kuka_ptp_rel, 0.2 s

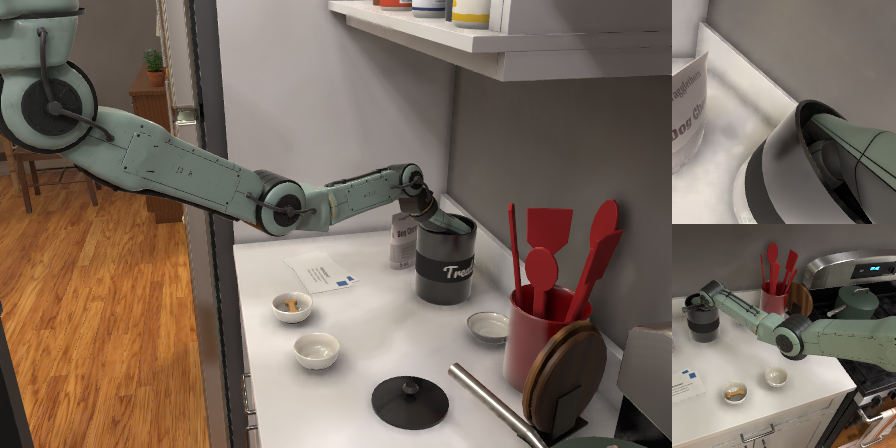R joints -29 51 39 -16 -56 28, 794 367 66, 0 0 -100, 99 11 0, 9, tips 20 37 149, 21 77 150, 8 54 76, -14 52 68. Torso joints 757. Camera 283 -801 707, 20 90 -39, 98 -21 0

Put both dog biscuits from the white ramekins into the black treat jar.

PTP_REL {A1 -0.01, A2 0.04, A3 -0.08, A4 -0.02, A5 0.03, A6 0.02}
GRIP(9.8)
SET_thumb({thumb_x -1.0, thumb_y -6.1, thumb_z 1.0})
SET_index({index_x -1.0, index_y 6.0, index_z 1.0})
